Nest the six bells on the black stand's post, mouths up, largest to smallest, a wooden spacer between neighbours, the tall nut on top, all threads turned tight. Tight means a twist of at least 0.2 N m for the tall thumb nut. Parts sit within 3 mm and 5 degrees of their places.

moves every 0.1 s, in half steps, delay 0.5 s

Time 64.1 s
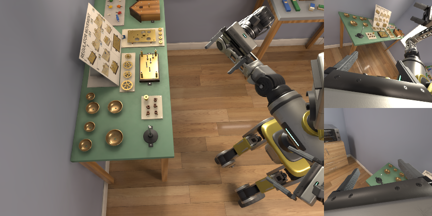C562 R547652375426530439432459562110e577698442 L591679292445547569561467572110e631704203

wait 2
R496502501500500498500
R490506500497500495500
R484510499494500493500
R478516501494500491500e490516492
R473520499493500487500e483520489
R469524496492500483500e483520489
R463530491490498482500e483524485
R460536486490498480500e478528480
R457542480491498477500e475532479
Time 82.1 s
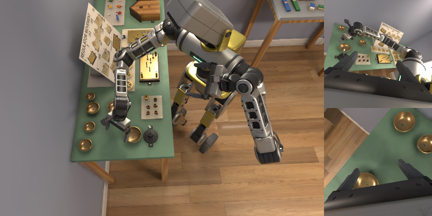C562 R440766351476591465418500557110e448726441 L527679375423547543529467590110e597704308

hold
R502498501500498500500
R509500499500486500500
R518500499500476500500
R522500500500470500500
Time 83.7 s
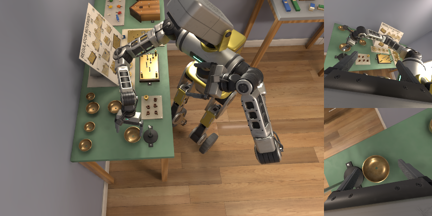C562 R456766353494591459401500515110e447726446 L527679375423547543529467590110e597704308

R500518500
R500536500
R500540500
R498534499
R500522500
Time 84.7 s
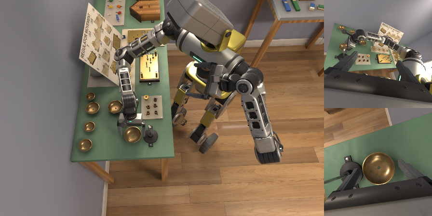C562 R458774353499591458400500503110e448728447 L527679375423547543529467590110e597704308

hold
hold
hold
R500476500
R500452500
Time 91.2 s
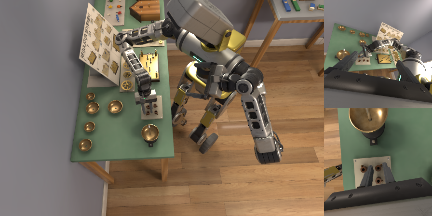C562 R478773385507591460401500483027e447726474 L527679375423547543529467590110e597704308

hold
hold
hold
R500478500
R500454496
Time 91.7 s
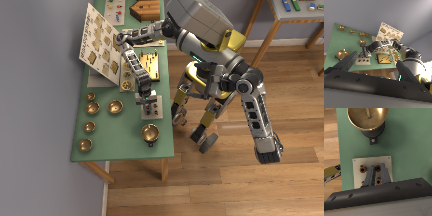C562 R479774386507591460401500483016e448727474 L527679375423547543529467590110e597704308

R501434481
R505424463500502500500
R508424445500504500500
R508428434500506500500
R508430430500506500500
R508432430500506500500
R507440427500506500500
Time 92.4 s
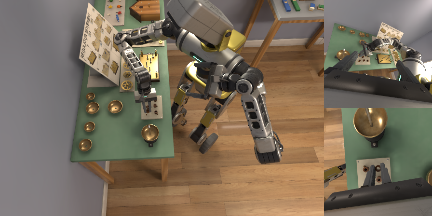C562 R479765384507591460401500483016e446724471 L527679375423547543529467590110e597704308

R507452427500506500500
R506474438498504499500
R505494457
R503500477
R501500492499502502500
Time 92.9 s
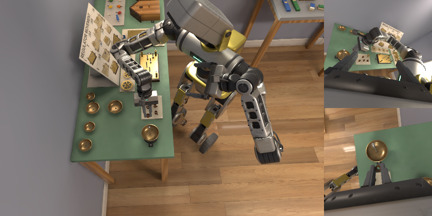C562 R481745366505592460401500488016e444720447 L527679375423547543529467590110e597704308

hold
R499500502500500500500
hold
R500502500
R500508500
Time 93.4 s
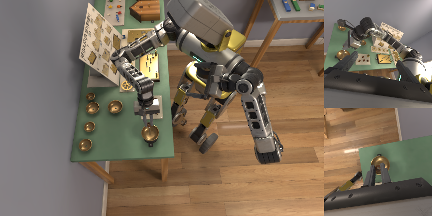C562 R482739352504591460400500491016e447716433 L527679375423547543529467590110e597704308

R500516500
R499520502
R499524502
R500538500
R500556500
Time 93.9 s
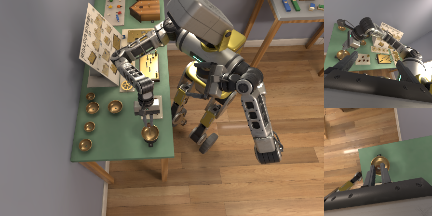C562 R482739352503591459400500492016e447716432 L527679375423547543529467590110e597704308

R500566500
R500568500
R500566500
R500564500
R500548500
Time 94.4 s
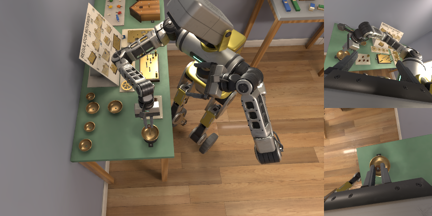C562 R482746352503591460400500492016e448719434 L527679375423547543529467590110e597704308

R500530500500500500510
R502514501500500500509
R500504500
hold
hold
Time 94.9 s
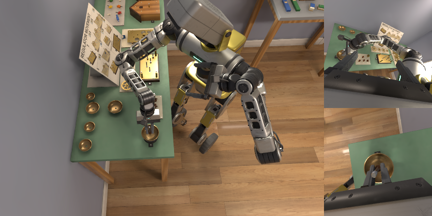C562 R482764352503591460400500492016e450727438 L527679375423547543529467590110e597704308

hold
R500476500
R500448500
R500422500
R500404500
R497396503
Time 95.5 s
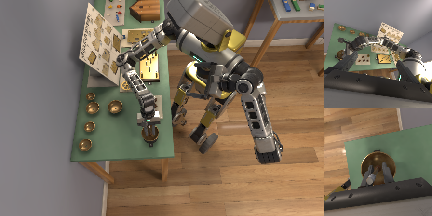C562 R482768352503591460400500492025e451729439 L527679375423547543529467590110e597704308

R490404509500504500540
R463446532501510498540
R436494554503516499540
R433522557502520501537
R440532551500524500500
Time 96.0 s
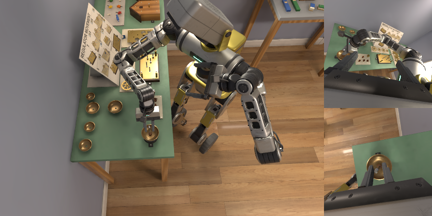C562 R482752352503591459400500492025e448722436 L527679375423547543529467590110e597704308

R437538552502526501500
R433544557503526499500
R429546561503528499500
R426546562502528501500
R426548562500526500500
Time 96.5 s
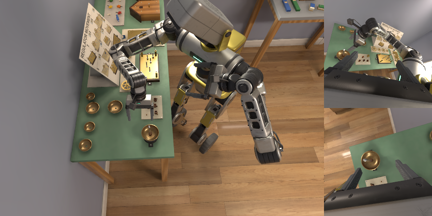C562 R472740361500592460400500501096e443717445 L527679375423547543529467590110e597704308

R426548564500526500500
R426546564502526501500
R430544560502526501500
R446534547502520501500
R463524532502512501500
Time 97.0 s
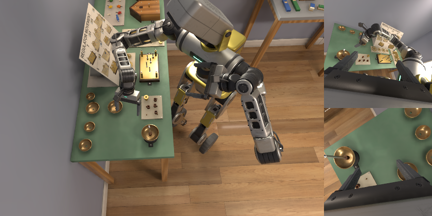C562 R452753378489592463404500528102e443719467 L527679375423547543529467590110e597704308

R480512516500506500500
hold
hold
hold
hold
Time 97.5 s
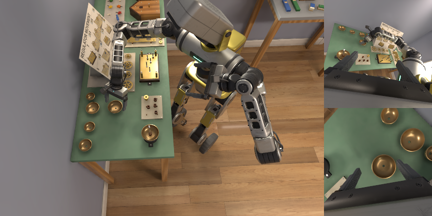C562 R433765394481593467413500550102e446717484 L527679375423547543529467590110e597704308

R503518499e499500497
R503536497
R503538499
R503534499
R500520500
hold
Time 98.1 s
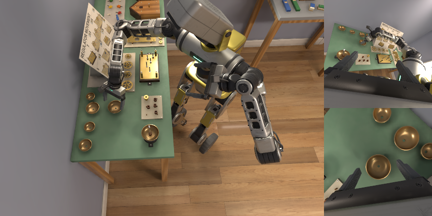C562 R431767396480592468415500552102e447716486 L527679375423547543529467590110e597704308

hold
R500500500500500500469
hold
hold
hold
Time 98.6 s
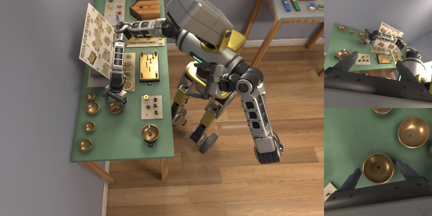C562 R431775396480593468415500552102e447718485 L527679375423547543529467590110e597704308

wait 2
R502478501
R503456497
R511442489
R521444481
R530454474500492500500
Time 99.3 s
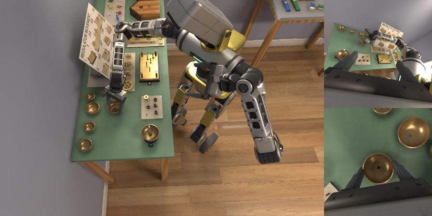C562 R431775396480592468415500552080e447718485 L527679375423547543529467590110e597704308

R537466468500482500500
R551464456500478500500
R562456446500476500500
R568452442500476500500
R570452440500476500500
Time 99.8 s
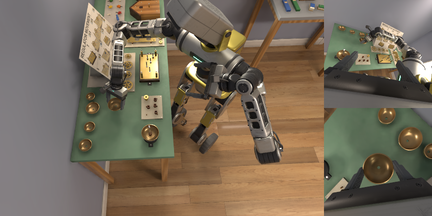C562 R435763393480592467414500551080e446716483 L527679375423547543529467590110e597704308

R571452439500476500500
R570452440500476500500
R564456446500478500500
R554462453498480499500
R544472462499480497500
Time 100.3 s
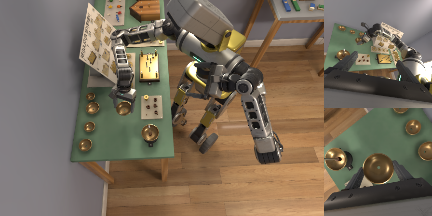C562 R450752379488593464405500532080e443718470 L527679375423547543529467590110e597704308

R540478467500478500500
R549482460500478500500
R557488452500482500500
R550496458498486499500
R536502470498488499500
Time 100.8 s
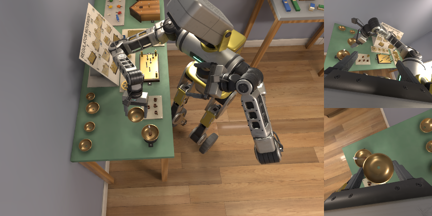C562 R468740364496593462401500511080e443716448 L527679375423547543529467590110e597704308

R517502485
R506500496
hold
R500498500
R500500500
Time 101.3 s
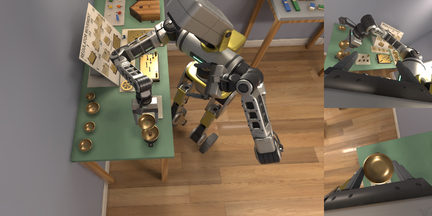C562 R481737354503593462400500493080e446715433 L527679375423547543529467590110e597704308

R500506500
R500516500
R500524500
R500530500
R500548500
R500564500
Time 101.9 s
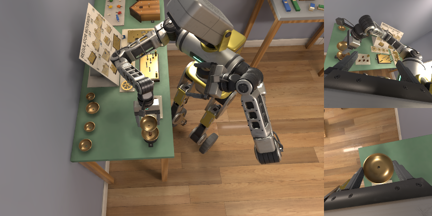C562 R482738352503593462400500492080e447715431 L527679375423547543529467590110e597704308

R499572502
R499570502
R500554500
R500536500500500500514
R500518500
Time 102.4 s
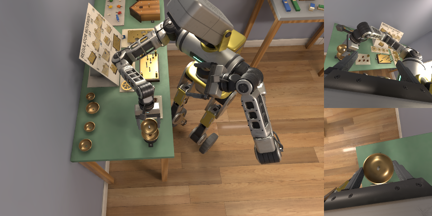C562 R482748352503593462400500492080e448719433 L527679375423547543529467590110e597704308

hold
hold
hold
hold
R500478500
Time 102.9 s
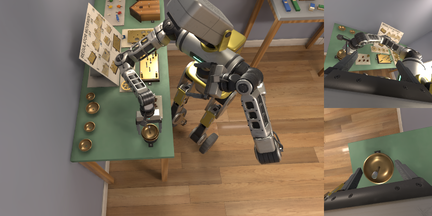C562 R482763352503593462400500492094e450726437 L527679375423547543529467590110e597704308

R500452500
R500426500
R502412505
R507420525502496501500
R511446546502490501500
R514496566502488501500
R516540576502484501460
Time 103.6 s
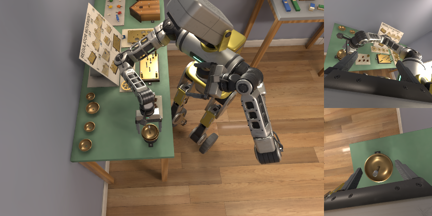C562 R482758352503593462400500492094e449724436 L527679375423547543529467590110e597704308

R516564576503482499460
R517572574503482499460
R516574570502482501471
R514568564502482501500
R512552550503486499500
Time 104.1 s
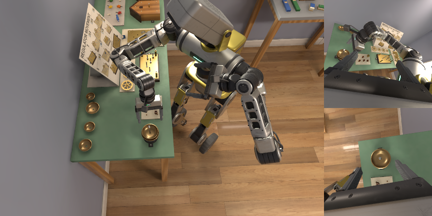C562 R484742362505593463401500486094e445718439 L527679375423547543529467590110e597704308

R508534534501492498500
R504518517500496500500
hold
hold
hold
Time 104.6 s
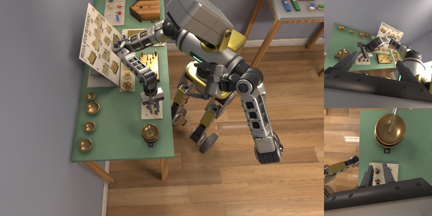C562 R489761381511593466405500469026e445725460 L527679375423547543529467590110e597704308

R500516500
R500534500
R500540500
R500534500
R499520502
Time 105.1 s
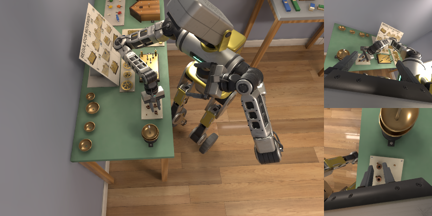C562 R490766386512594467406500465026e446726465 L527679375423547543529467590110e597704308

hold
hold
R500500500500500500481
hold
hold
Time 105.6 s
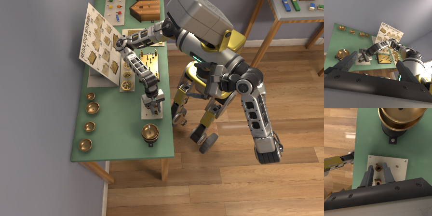C562 R490774386512594467406500465026e448729467 L527679375423547543529467590110e597704308

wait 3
R499478497
R498452495
R497434481500504500500
R492426462500510500500e486474446
R487426443500512500500
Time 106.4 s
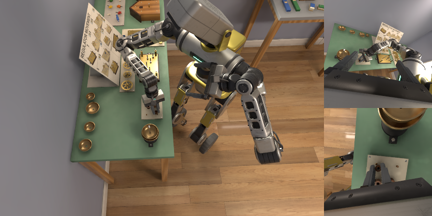C562 R490774386512594467406500465017e448729467 L527679375423547543529467590110e597704308

R485428431500514500500
R485430427500516500500
R483430426500518500500
R483440426500518500500
R484452428499518502500
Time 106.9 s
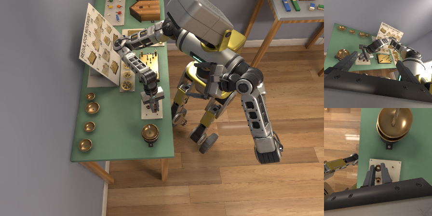C562 R489761382511594466405500469017e445725460 L527679375423547543529467590110e597704308

R486474440499516502500
R491492455498510499500
R495500476498504499500
hold
hold
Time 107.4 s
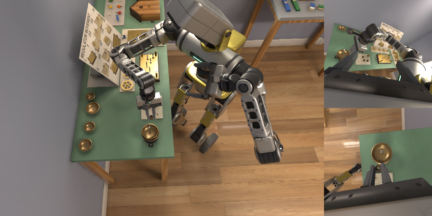C562 R484742362506594466401501484017e445717438 L527679375423547543529467590110e597704308

hold
R500510500
R500518500
R499524502
R499530502
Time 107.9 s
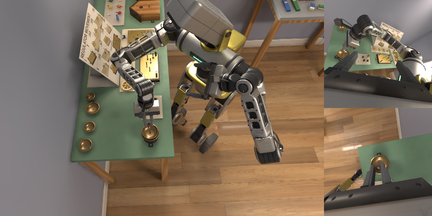C562 R482739352503594465400500492017e448714430 L527679375423547543529467590110e597704308

R500546500
R500562500
R500570500
R500570500
R500554500
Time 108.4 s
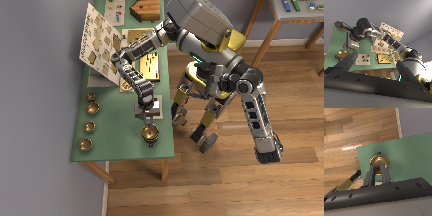C562 R482742352503594465400500492017e448716431 L527679375423547543529467590110e597704308

R500536500500500500510
R500518500500500500508
hold
hold
hold
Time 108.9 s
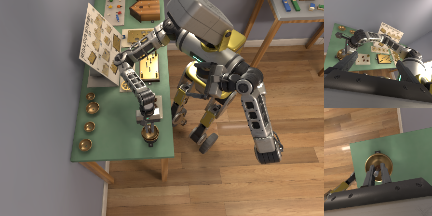C562 R482759352503594465400500492017e449723435 L527679375423547543529467590110e597704308

hold
R500474500
R500448500
R500424500
R500406500
R491400505500502500500
R478412512500504500540
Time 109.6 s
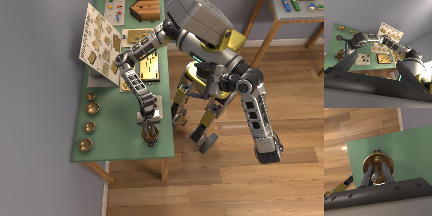C562 R482764352503594465400500492025e450725436 L527679375423547543529467590110e597704308

R448456526500508500540
R424504538500512500540
R418526542500516500537
R424530538497520501500
R423532539497522501500
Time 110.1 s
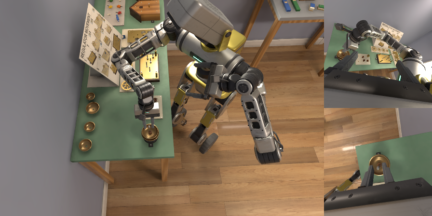C562 R481742353503593465400500492025e447716432 L527679375423547543529467590110e597704308

R417534543499522502500
R412536546499520502500
R410538545498520499500
R410538545498520499500
R409538547499520502500
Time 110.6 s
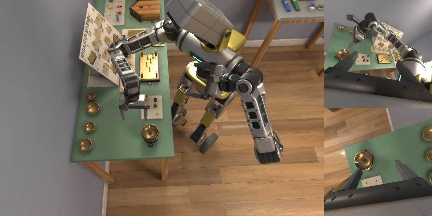C562 R463740362498593464400500505094e442714446 L527679375423547543529467590110e597704308

R409536547499520502500
R410536545497520501500
R412536544497520501500
R414536544499520502500
R414536546500520500500
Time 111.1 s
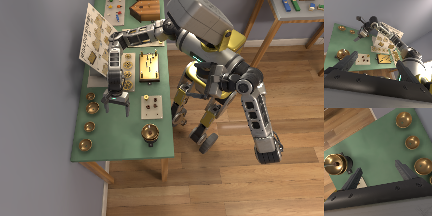C562 R439751374491593463403500525094e442716465 L527679375423547543529467590110e597704308

R417534543498520499500
R434526533497516501500
R457516521499510502500
R478508510
hold
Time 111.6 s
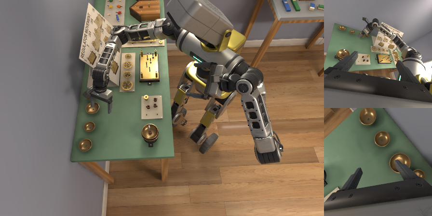C562 R414761387483592465410500543094e443716475 L527679375423547543529467590110e597704308

hold
hold
hold
R503518499
R505536498
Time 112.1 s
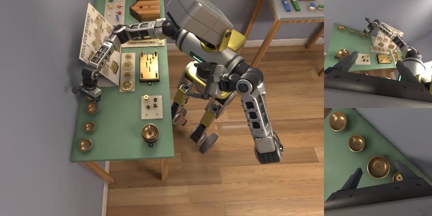C562 R399767395479592466415500553094e444716477 L527679375423547543529467590110e597704308

R503540497
R501532498
R500520500
hold
hold
R500498500500500500469
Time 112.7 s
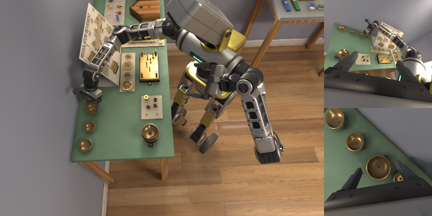C562 R399771394479592466415500553094e444718477 L527679375423547543529467590110e597704308

hold
hold
hold
hold
hold
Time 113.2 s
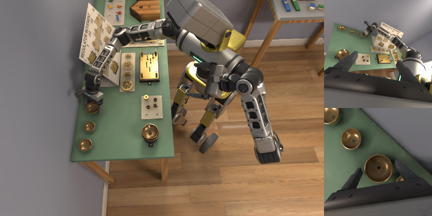C562 R399776394479592466415500553094e445720476 L527679375423547543529467590110e597704308

R500478500
R503456499
R516444494
R530448484
R542460478500492500500
R550472473500484500500
R564472466500482500500
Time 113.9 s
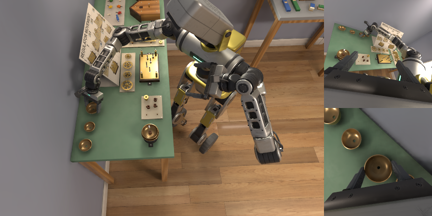C562 R399774394479592466415500553074e445719477 L527679375423547543529467590110e597704308

R577470461500482500500
R585468457500482500500
R586466456500482500500
R586464454500482500500
R588464454499482497500
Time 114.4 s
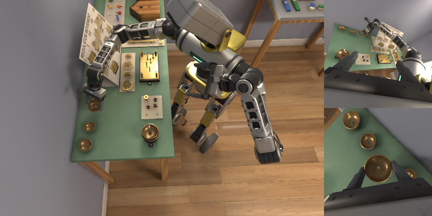C562 R408762390480592465412500548074e444716477 L527679375423547543529467590110e597704308

R588464456499482497500
R586464456500482500500
R586464456500482500500
R585466457500482500500
R577468461500484500500
